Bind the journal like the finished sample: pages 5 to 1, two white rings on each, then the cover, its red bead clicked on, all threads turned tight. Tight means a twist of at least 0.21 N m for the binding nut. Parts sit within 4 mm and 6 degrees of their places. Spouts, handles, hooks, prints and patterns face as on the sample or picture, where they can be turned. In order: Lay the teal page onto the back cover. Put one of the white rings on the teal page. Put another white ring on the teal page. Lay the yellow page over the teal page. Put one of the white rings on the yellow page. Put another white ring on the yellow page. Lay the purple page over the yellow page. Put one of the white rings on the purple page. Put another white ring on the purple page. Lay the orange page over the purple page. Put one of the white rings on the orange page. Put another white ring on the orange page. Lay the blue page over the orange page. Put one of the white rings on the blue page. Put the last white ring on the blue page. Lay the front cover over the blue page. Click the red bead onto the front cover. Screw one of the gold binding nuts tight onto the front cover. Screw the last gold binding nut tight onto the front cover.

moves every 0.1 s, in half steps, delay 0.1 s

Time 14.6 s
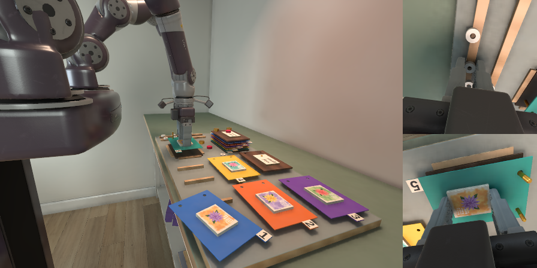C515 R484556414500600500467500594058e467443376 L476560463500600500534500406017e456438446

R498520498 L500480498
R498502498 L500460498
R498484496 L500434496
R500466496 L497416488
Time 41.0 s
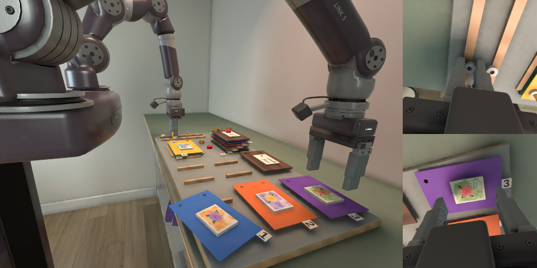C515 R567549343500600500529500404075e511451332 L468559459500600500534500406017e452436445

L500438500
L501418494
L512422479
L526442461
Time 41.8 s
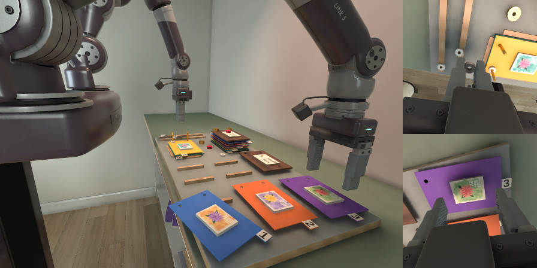C515 R567549343500600500529500404075e511451332 L479540445500600501534501406017e447422429

L538502442
L523506466
L509504485
L501502494
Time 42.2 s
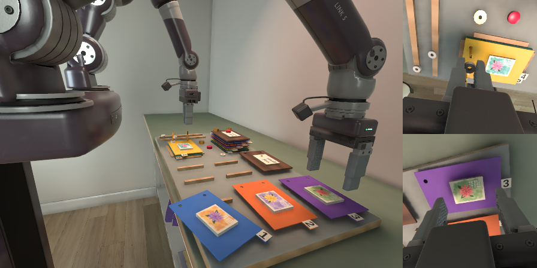C515 R567549343500600500529500404075e511451332 L486540434500600501534501406017e452423422

hold
hold
R496512500 L498514500
R494528503 L498528500
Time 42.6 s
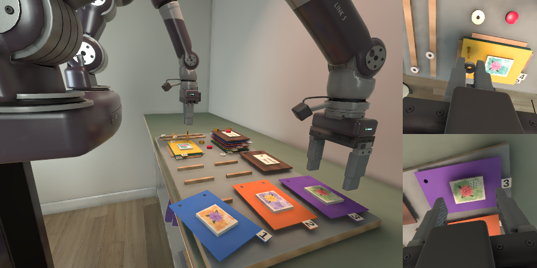C515 R567549343500600500529500404075e511451332 L486540434500600500534500406017e453423422

R496538504 L498530500
R496540502 L498526500
R494532501 L496522500
R496520500 L496522500
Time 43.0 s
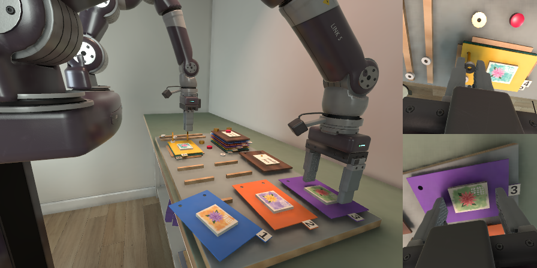C515 R566558343500600500529500404075e513456332 L486547434500600500534500406017e457427424

R498508500 L498534500
R500502500500500500480 L498544500
L498540500
L498528500
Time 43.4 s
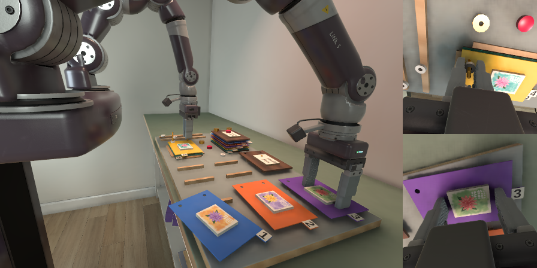C515 R566560343500600500529500404059e513458333 L486555434500600500534500406017e461433425

L498512498
hold
hold
hold
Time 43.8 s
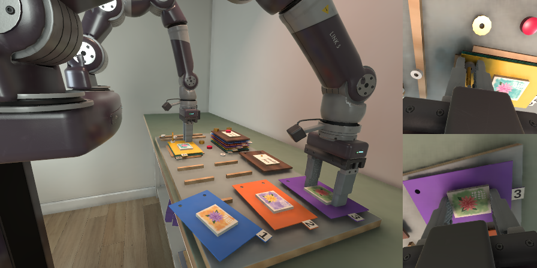C515 R566560343500600500529500404058e513458333 L486558434500600500534500406017e463436426

hold
hold
L498498500500500500512
hold
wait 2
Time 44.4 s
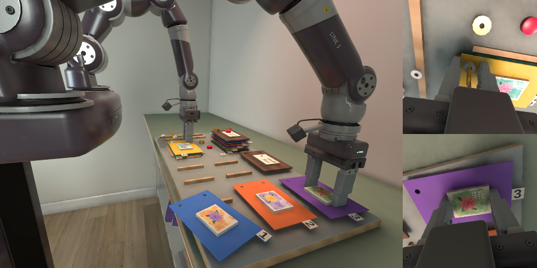C515 R566560343500600500529500404058e513458333 L486558434500600500534500406029e463435426

R498490500 L498490500
R498474500 L498476500
R494452503 L500452502
R488432505 L500426504
R475430515 L510424519500500500503
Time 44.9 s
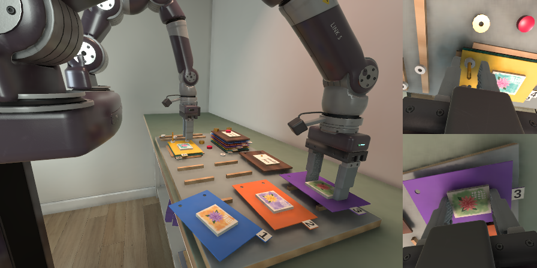C515 R566555344500600500529500404058e512454332 L486553434500600500534500406029e460432425

R461444528 L524448542
R444466546 L541476566
R430486559500498500500 L550496581
R420498566 L555506589
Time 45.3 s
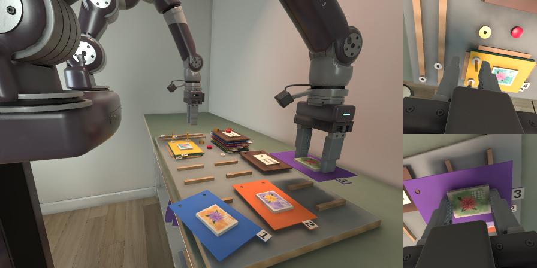C515 R558543349500600500529500404058e505443335 L491541443500600500534500406032e456427427

R416502567500498502500 L555506591
R414502565500498502500 L555506589
R414502565 L555506589
R414502567502498502500 L550510581
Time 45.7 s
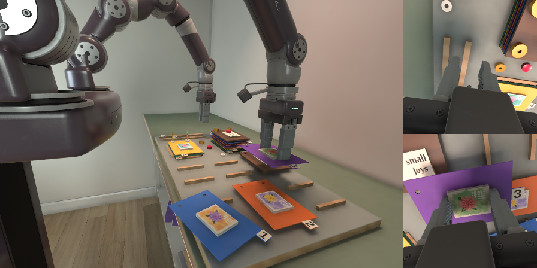C515 R542543363501600500530499405058e496436343 L504542462499600499534499406032e462435438

R416502567502496502500 L541518566
R416502565 L529528545
R414502565 L517536524
R414504565500498502500 L507540511
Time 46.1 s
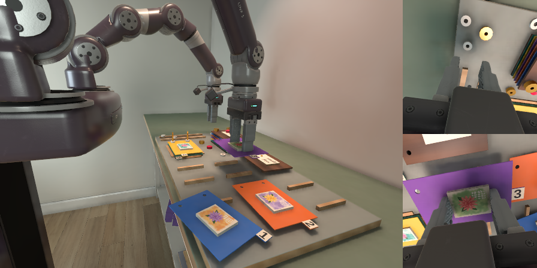C515 R524544377501600500532500405058e487433351 L513546476499600499534499406032e467447446

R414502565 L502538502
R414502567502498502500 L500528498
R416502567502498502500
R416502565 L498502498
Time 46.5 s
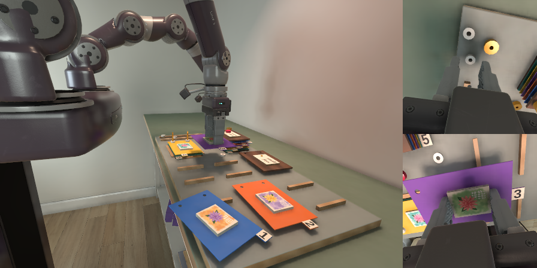C515 R506545392501600500533499406058e477432359 L514554478500600500534500406032e469453448

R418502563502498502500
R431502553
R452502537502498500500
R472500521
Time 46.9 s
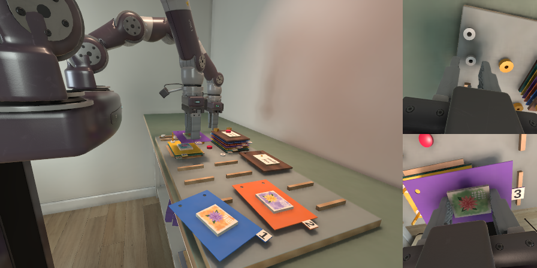C515 R490545405500600500534500406058e469433367 L514555478500600500534500406032e469453448

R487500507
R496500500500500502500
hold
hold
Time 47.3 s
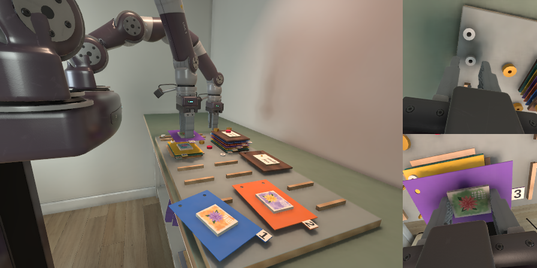C515 R486546407500600500534500406058e467434368 L514555478500600500534500406032e470453448

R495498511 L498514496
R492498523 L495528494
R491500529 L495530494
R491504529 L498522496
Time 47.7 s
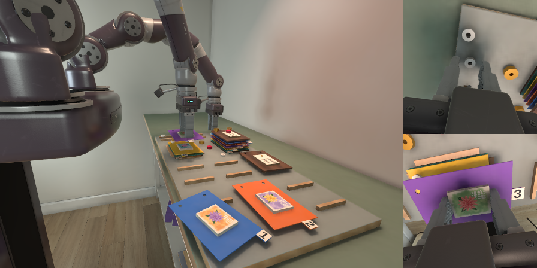C515 R486546410500600500534500406058e466435370 L513558478500600500534500406032e470456448

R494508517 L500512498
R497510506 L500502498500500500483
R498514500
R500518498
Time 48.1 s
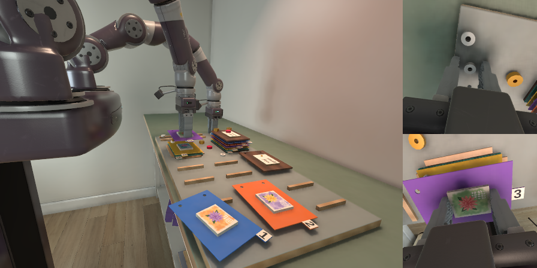C515 R485548414500600500534500406058e466437373 L513561478500600500534500406023e471458448

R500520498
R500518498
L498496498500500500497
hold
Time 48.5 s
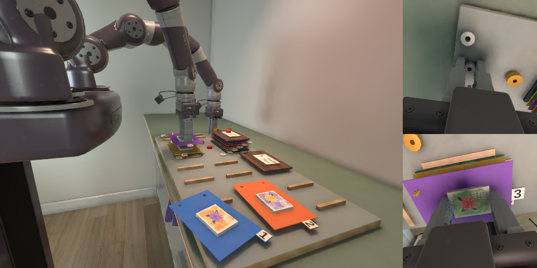C515 R485551415500600500535500406058e467440374 L513561478500600500534500406017e471458448

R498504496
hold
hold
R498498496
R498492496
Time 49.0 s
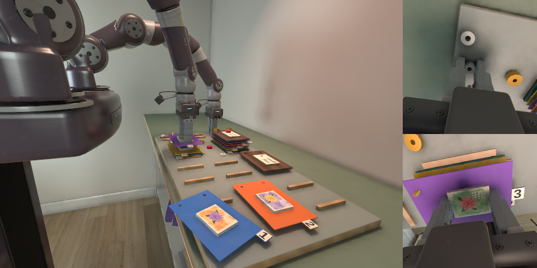C515 R485552415500600501534501406058e467440374 L513561478500600500534500406017e471458448

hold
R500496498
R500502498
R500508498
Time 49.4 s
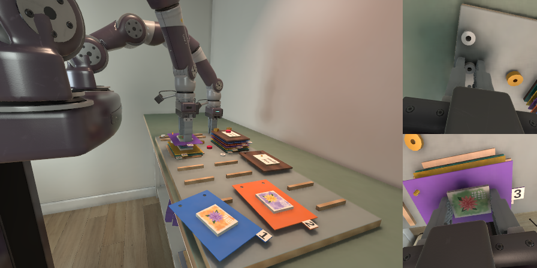C515 R485551415500600500534500406058e466439374 L513561478500600500534500406017e471458448

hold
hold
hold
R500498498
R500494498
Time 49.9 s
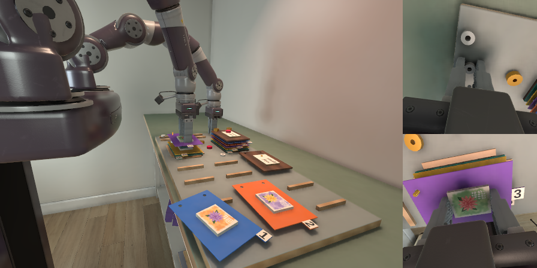C515 R485552415500600501534501406058e467440374 L513561478500600500534500406017e471458448

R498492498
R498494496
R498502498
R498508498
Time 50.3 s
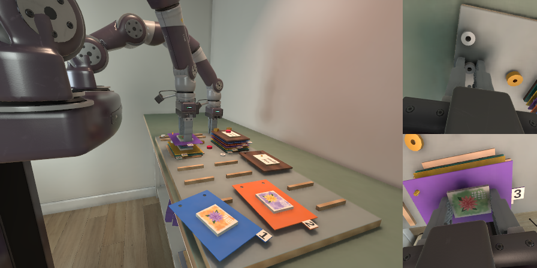C515 R485551415500600500534500406058e466439374 L513561478500600500534500406017e471458448

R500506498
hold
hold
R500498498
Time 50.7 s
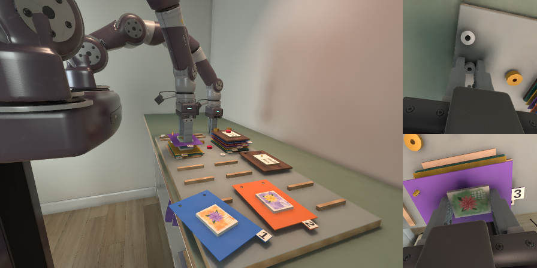C515 R485552415500600501534501406058e467440374 L513561478500600500534500406017e471458448

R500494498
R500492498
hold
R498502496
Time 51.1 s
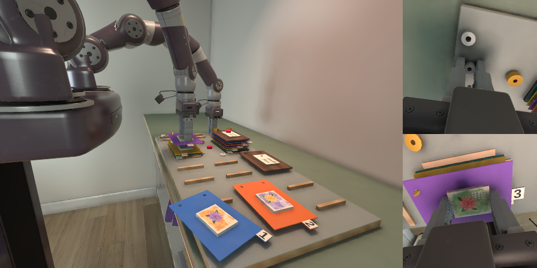C515 R485551415500600500534500406058e467440374 L513561478500600500534500406017e471458448

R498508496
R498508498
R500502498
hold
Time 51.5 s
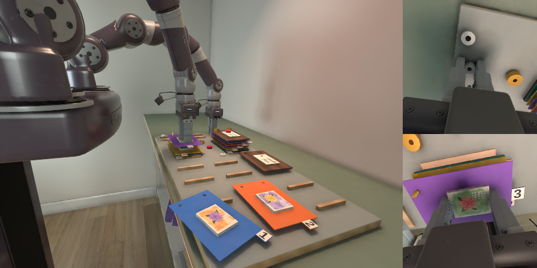C515 R485552415500600500534500406058e467440374 L513561478500600500534500406017e471458448

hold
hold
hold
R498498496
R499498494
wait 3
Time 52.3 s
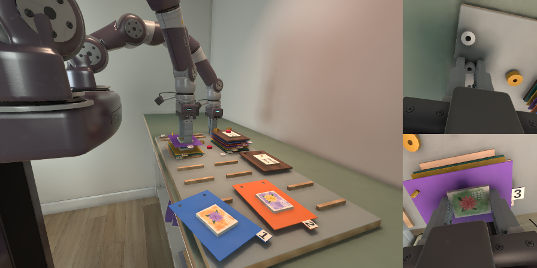C515 R485552414500600500534500406058e467440374 L513561478500600500534500406017e471458448

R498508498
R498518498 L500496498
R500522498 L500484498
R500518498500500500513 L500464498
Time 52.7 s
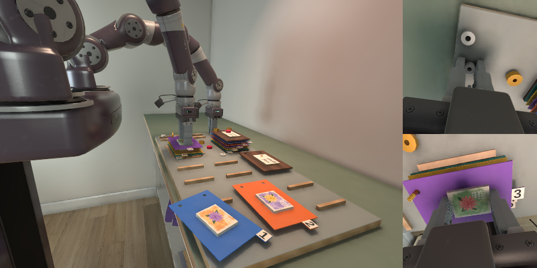C515 R485555414500600500534500406058e467442375 L513561478500600500534500406017e471458448

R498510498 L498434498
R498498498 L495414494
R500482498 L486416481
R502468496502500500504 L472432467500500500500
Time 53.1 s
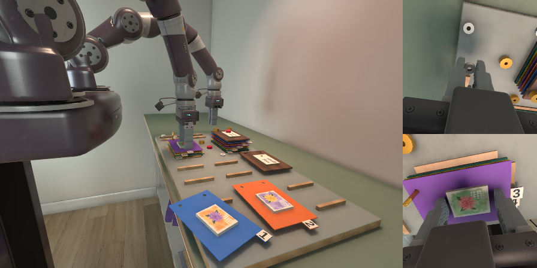C515 R485556414500600500534500406071e467443376 L513547477500600500534500406017e468449446

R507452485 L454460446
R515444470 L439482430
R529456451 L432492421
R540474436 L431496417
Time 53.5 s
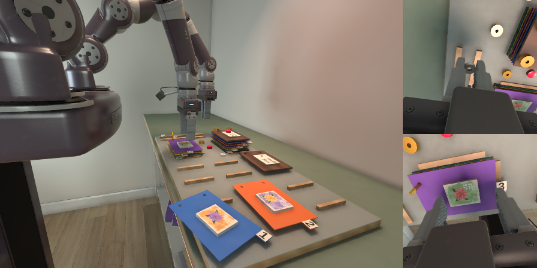C515 R487547410500600501534501406075e467436371 L502540465501600500534500406017e461435440

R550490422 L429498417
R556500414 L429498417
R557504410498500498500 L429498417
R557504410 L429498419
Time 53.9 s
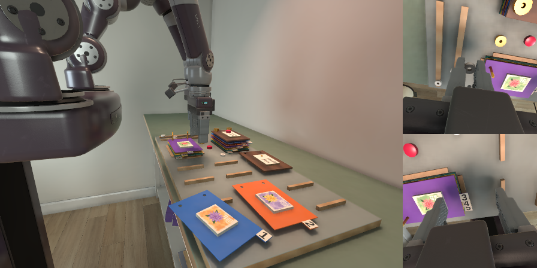C515 R498545394499600501534501406075e473431361 L488540448501600500534500406017e453426430

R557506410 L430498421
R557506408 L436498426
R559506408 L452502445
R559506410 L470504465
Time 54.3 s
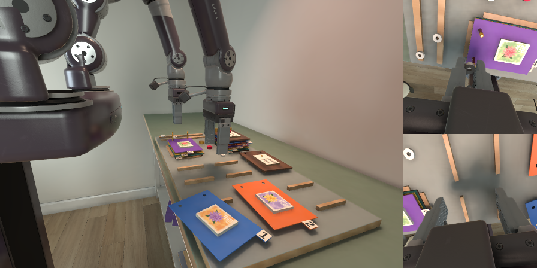C515 R510546375499600501534501406075e480430352 L474540432501600501534500406017e446420422

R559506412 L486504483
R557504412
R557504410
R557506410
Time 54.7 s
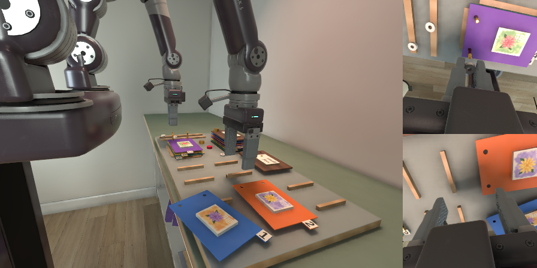C515 R521547359499600501534501406075e488431341 L472541429500600500534500406017e445420420

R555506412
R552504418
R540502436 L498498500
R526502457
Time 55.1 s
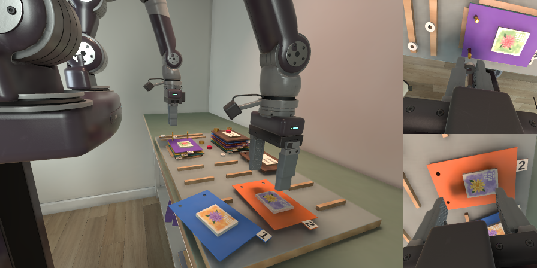C515 R533549340499600501534501406075e495433331 L472541429500600500534500406017e445420420

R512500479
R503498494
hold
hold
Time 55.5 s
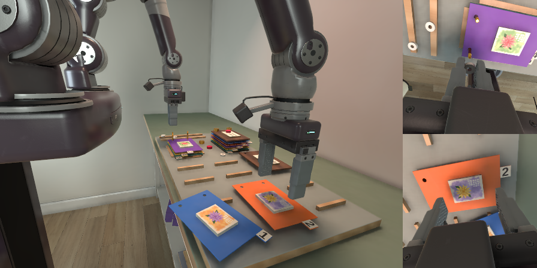C515 R537549335500600501534501406075e497435327 L472540429500600500534500406017e445420420

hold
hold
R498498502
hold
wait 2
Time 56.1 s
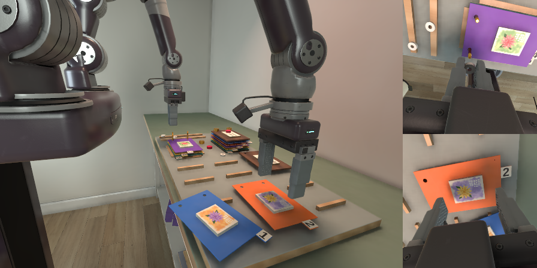C515 R537549335500600500534500406075e497435328 L472540429500600500534500406017e445420420

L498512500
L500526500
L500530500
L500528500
